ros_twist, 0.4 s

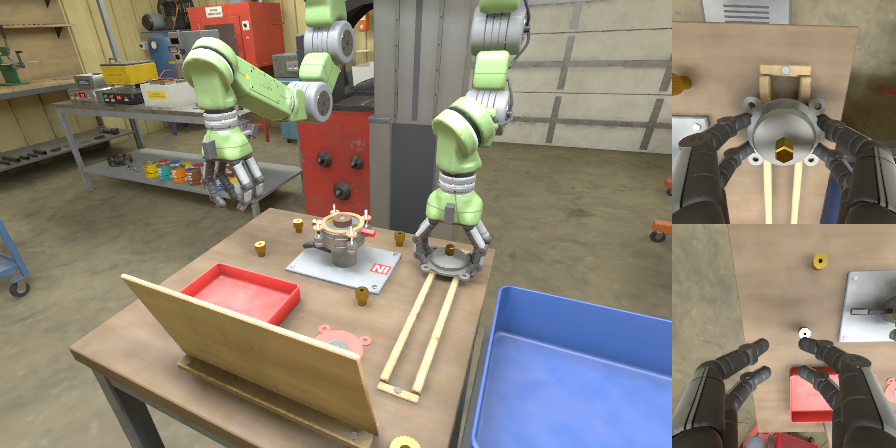R 452 -216 946, 0 0 -100, 0 100 0, 32, tips 18 -24 146, 18 24 147, -18 24 146, -18 -24 146. L 356 199 845, 0 0 -100, 0 100 0, 69, tips 19 42 146, 18 -42 147, -18 -42 146, -18 42 147. Base. Camera 975 296 1251, -78 -42 -47, -45 89 -5

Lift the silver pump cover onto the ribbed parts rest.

right_twist: {linear: {x: 0.000, y: 0.000, z: 0.000}, angular: {x: 0.00, y: 0.00, z: 0.00}}
right_gripper: {position: 0.032}
right_thumb: {thumb_x: 0.000, thumb_y: 0.000, thumb_z: 0.000}
right_index: {index_x: 0.000, index_y: 0.000, index_z: 0.000}
right_middle: {middle_x: 0.000, middle_y: 0.000, middle_z: 0.000}
right_ring: {ring_x: 0.000, ring_y: 0.000, ring_z: 0.000}
left_twist: {linear: {x: 0.000, y: 0.001, z: -0.008}, angular: {x: 0.00, y: 0.00, z: 0.00}}
left_gripper: {position: 0.073}
left_thumb: {thumb_x: 0.001, thumb_y: 0.063, thumb_z: 0.010}
left_index: {index_x: 0.000, index_y: -0.088, index_z: 0.018}
left_middle: {middle_x: 0.000, middle_y: -0.087, middle_z: 0.019}
left_ring: {ring_x: 0.000, ring_y: 0.087, ring_z: 0.018}
cmd_vel: {linear: {x: 0.000, y: 0.000}, angular: {z: 0.000}}
